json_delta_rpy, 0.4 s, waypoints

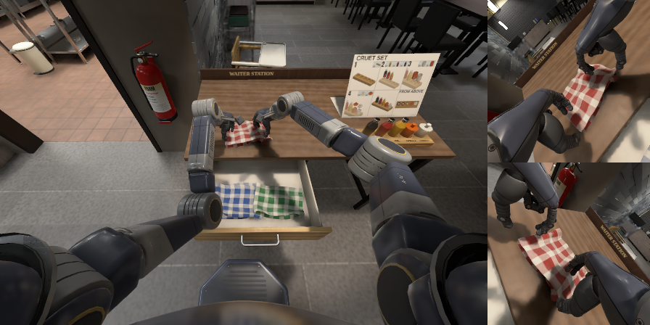R 692 -82 885, 0 0 -100, 85 53 0, 54, tips 15 12 124, 24 81 125, 6 82 125, -10 40 66, -21 39 60. L 659 69 896, 0 0 -100, -96 29 0, 45, tips 15 -17 124, 24 -77 125, 6 -77 125, -10 -40 66, -21 -39 59. Base. Head 0 54. Camera 109 -1 1451, 58 0 -82, 0 -100 0

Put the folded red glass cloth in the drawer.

{"right": {"position": {"x": 5.1, "y": 3.0, "z": -53.2}, "rotation": {"roll": 0.0, "pitch": -0.1, "yaw": 0.0}, "grip": 0.57, "thumb": {"thumb_x": 0.1, "thumb_y": -0.2, "thumb_z": 0.0}, "index": {"index_x": 0.0, "index_y": 0.2, "index_z": 0.0}, "middle": {"middle_x": 0.0, "middle_y": 0.1, "middle_z": 0.0}, "ring": {"ring_x": 0.0, "ring_y": 0.1, "ring_z": 0.0}, "little": {"little_x": 0.2, "little_y": -0.1, "little_z": 0.0}}, "left": {"position": {"x": 16.5, "y": -4.5, "z": -63.0}, "rotation": {"roll": 0.0, "pitch": 0.1, "yaw": 0.6}, "thumb": {"thumb_x": 0.1, "thumb_y": 0.2, "thumb_z": 0.0}, "index": {"index_x": 0.0, "index_y": 0.2, "index_z": 0.0}, "middle": {"middle_x": 0.0, "middle_y": -0.1, "middle_z": 0.0}, "ring": {"ring_x": -0.1, "ring_y": 0.3, "ring_z": -0.4}, "little": {"little_x": 0.3, "little_y": 0.0, "little_z": 0.2}}, "base": {"forward": -0.1, "left": 0.0, "turn_left": 0.0}}
